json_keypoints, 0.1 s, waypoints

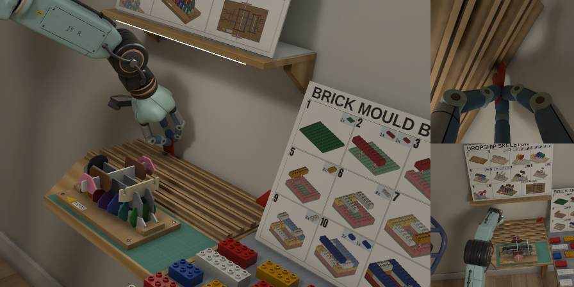R 643 204 824, 48 27 -83, 73 40 55, 0, tips 0 -10 144, 5 3 145, -5 3 145. Base. Camera 338 -958 1322, 31 87 -39, 95 -29 10
{"arm": {"points": [585.2, 171.4, 924.1, 635.6, 199.6, 818.4, 650.3, 207.5, 829.5], "thumb": [0.0, -10.0, 144.2], "index": [4.8, 2.7, 145.3], "middle": [-4.6, 2.8, 145.3]}, "base": [0.0, 0.0, 0.000]}

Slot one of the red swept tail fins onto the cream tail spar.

{"arm": {"points": [585.0, 168.1, 931.3, 618.7, 187.0, 813.4, 665.1, 212.1, 847.4], "thumb": [0.0, 18.5, 123.0], "index": [-30.2, -17.2, 107.3], "middle": [30.4, -17.8, 107.3]}, "base": [-0.4, 0.4, 0.000]}
